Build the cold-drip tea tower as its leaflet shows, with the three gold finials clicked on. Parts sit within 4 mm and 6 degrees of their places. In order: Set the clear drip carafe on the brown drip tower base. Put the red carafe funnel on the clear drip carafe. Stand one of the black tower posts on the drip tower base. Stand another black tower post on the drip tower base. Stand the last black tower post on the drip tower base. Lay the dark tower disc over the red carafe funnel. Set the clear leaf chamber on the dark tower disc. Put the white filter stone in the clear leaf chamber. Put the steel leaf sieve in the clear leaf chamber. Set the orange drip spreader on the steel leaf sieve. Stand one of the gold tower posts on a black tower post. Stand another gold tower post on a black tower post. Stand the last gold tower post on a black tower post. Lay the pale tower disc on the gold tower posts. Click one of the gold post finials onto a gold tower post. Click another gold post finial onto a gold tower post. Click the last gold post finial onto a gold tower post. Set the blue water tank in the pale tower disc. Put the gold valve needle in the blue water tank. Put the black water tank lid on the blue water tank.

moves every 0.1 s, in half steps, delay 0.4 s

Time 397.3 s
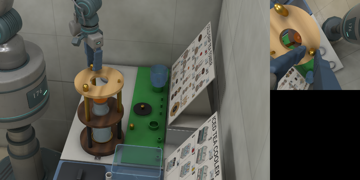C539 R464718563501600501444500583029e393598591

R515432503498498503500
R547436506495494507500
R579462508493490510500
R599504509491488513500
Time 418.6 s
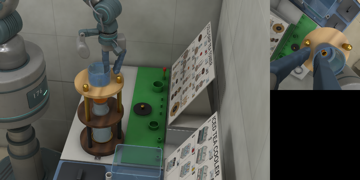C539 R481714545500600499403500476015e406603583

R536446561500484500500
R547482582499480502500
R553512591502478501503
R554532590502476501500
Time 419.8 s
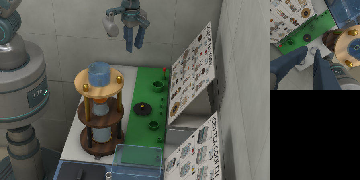C539 R504713584500600499421499439024e419608595

R546560577503466497500
R545560577503466498500
R543562575502468499500
R544562574502468499500
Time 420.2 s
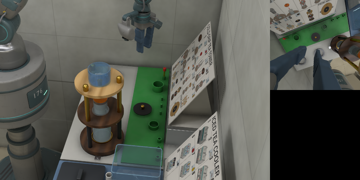C539 R514724599500600498436499423028e431616601

R542564573502468499500
R542566571502470499500
R541568570501472497500
R540570569501474497500
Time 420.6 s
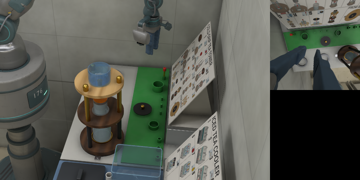C539 R525739618500600499459499409028e443627609

R540570568501476498500
R538574564502478500500
R533574555502482498500
R523564540502488498500
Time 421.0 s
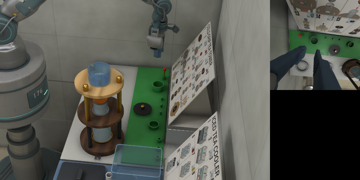C539 R533752631500600499477499403028e454641618

R512546521502492498500
R505522508
hold
hold
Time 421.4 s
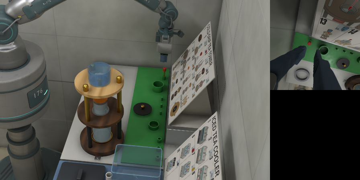C539 R541768645500600500492500400028e461658625

hold
hold
hold
hold
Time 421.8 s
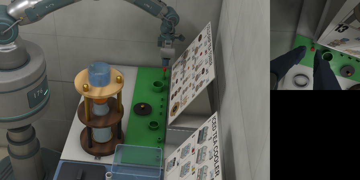C539 R543773647500600500495500400028e462661625

R496496496
R496494496
hold
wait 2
R498518496
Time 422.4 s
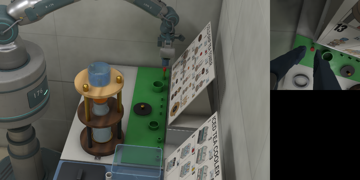C539 R542773646500600500495500400028e462661625

R498536494498500500500
R496542496
R498534500
R498526502
R498520504
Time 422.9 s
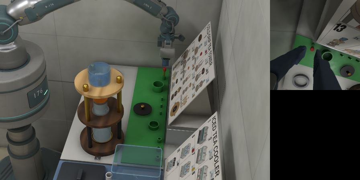C539 R542775646500600500495500400028e463664625

R496510502
hold
hold
R498496498500500500485
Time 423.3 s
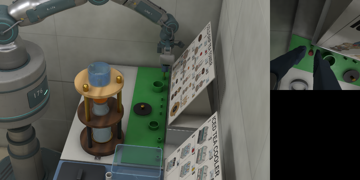C539 R543783646500600499495499400028e464668626

hold
hold
hold
R496496500502500500496
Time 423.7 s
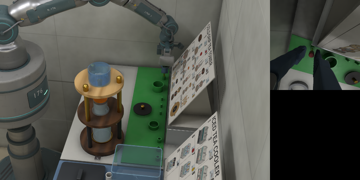C539 R542784646500600499495499400028e464669626

hold
R498496500500500500500
hold
hold
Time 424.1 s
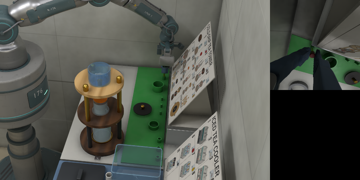C539 R543784646500600499495499400015e464669626

R496474498
R494448494
R483424477500506500500
R468418456500512500500
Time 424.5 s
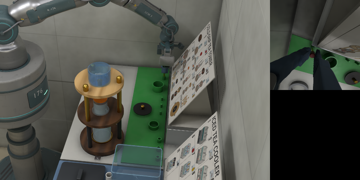C539 R543784646500600499495499400015e464669626

R458414441500516500500
R452416434500520500500
R449420432500522502500
R448420431498524502500
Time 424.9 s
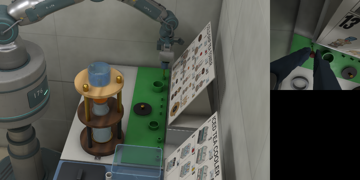C539 R539771642500600500490500400015e460656623

R451420431498526502500
R449422428499526502500
R449424428501528502500
R448424427500530500500
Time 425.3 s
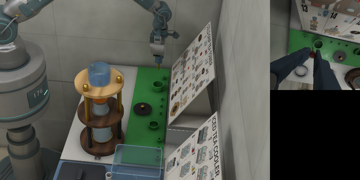C539 R531756629501600500477500403015e451637615

R447422427498530501500
R447424428499530503500
R448426428499532503500
R448426426498532501500
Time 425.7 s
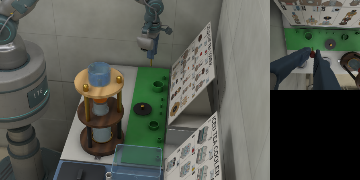C539 R520740615501600500458501409015e439622606

R448426424498532501500
R447428425500532500500
R447430424500532500500
R446430423499532501500
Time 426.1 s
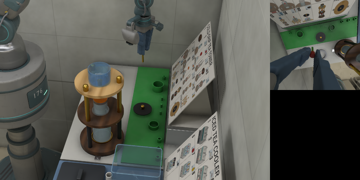C539 R510725599500600500439500421015e425611600

R445430423499530502500
R445432423499530502500
R445434421499528502500
R444438419499526502500
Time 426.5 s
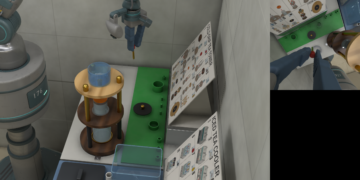C539 R499710584501600500422501437015e412604595

R444440418499524502500
R442446417499524502500
R439460413499522502500
R440480416499518502500
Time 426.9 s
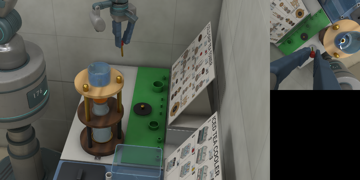C539 R487697567501600500411501455015e400600592

R455528437497512501500
R477572466498508499500
R491582489
R497564497
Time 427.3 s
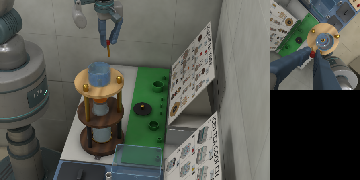C539 R475687550500600500404500471015e392598589

R498532501
hold
R498498501
hold
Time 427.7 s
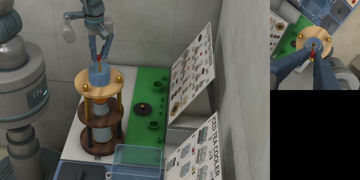C539 R470702543500600500403500475015e395599586

hold
hold
hold
hold
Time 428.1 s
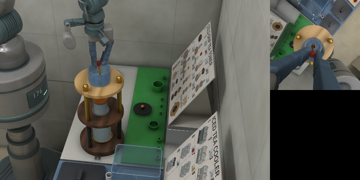C539 R470703543500600500403500475015e395599586

hold
R499498504
hold
R499498504
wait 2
R498502499498500506500
R496508499499500510500
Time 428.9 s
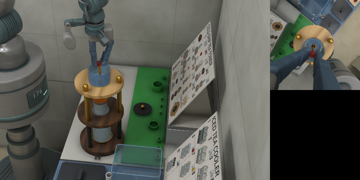C539 R470704543500600500403500475015e396599586

R498512499500500508500
R498510501499500504500
R497510503
R497512503
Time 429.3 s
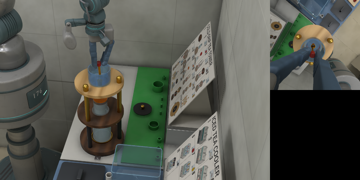C539 R470705543496600499403496475015e398600585

R498520501
R498526500
R498524499
R498516501
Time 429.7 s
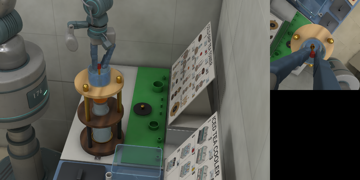C539 R470707543495600499403495475015e399600584

R497508503
hold
hold
hold
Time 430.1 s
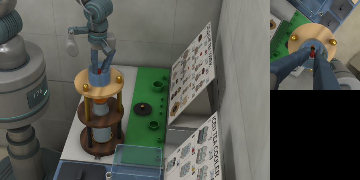C539 R470713543495600499403495475015e401601583

R498498500500500500510
R498498500500500500505
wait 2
R498496501
R498492501
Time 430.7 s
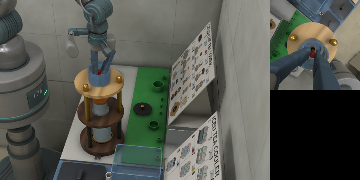C539 R470713543495600499403495475015e402601583

R498472501
R498442501
R512428518500502500500
R536436544500504500500
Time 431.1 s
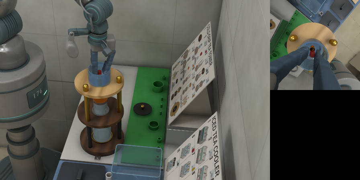C539 R470713543495600499403495475020e401601583

R558468566500506500500
R566502576500506500500
R567528575502506498503
R564544573501508496500
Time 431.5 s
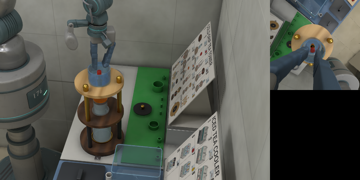C539 R472702545495600499403495476020e399600586

R557556569501510496505
R555564565500508498500
R551572559502508498500
R546578556503510496500
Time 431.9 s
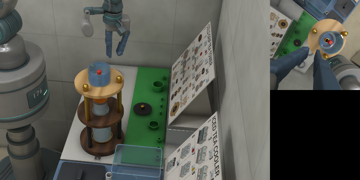C539 R488705562495600499402495482023e408603589

R540584548501510496503
R535588544500510496500
R532592539500510496500
R529594535500508496500
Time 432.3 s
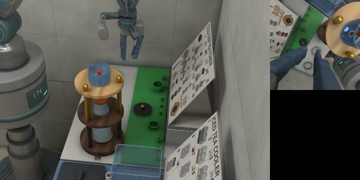C539 R498718574495600500401495487025e421609591

R524598528500508496500
R519600525500508496500
R515602519500508498500
R512602516500508498500
